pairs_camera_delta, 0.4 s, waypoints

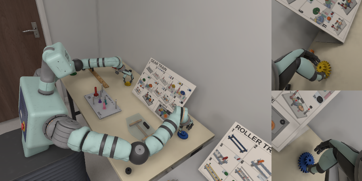R 283 228 1011, -7 81 59, 86 -25 45, 47, tips 13 10 105, 20 69 105, 5 69 106. L -64 -73 1416, -7 81 58, -98 6 -20, 33, tips 13 -16 105, 20 -62 106, 5 -61 106. Base. Camera 807, 7 -81 -59

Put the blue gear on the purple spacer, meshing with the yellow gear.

R: position x=+0 y=+0 z=+0 grip=+1 thumb thumb_x=+0 thumb_y=+0 thumb_z=+0 index index_x=+0 index_y=+0 index_z=+0 middle middle_x=+0 middle_y=-1 middle_z=-1 | L: position x=-1 y=+7 z=+5 grip=-22 thumb thumb_x=+1 thumb_y=-14 thumb_z=-3 index index_x=-1 index_y=+9 index_z=-2 middle middle_x=+0 middle_y=+7 middle_z=-2 | base forward=+0 left=+0 turn_left=+0.0
